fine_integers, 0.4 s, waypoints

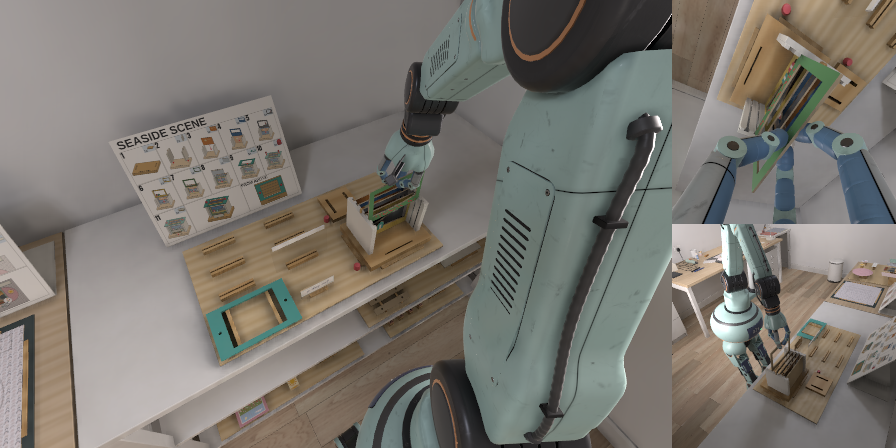R 412 -206 244, 18 -7 -98, 98 1 18, 8, tips 0 -4 145, 14 9 147, -13 9 147. Base. Head -30 52. Camera 35 173 756, 53 -30 -79, -50 -87 0
41207,-20581,24387,20890,21047,1159,838,0,-406,14493,1350,921,14692,-1343,899,14733,0,0,0,-5191,9141

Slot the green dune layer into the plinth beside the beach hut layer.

41208,-20650,23999,20938,21081,1298,865,0,903,13712,1351,570,14592,-1343,649,14532,-4,-9,0,-5179,9143
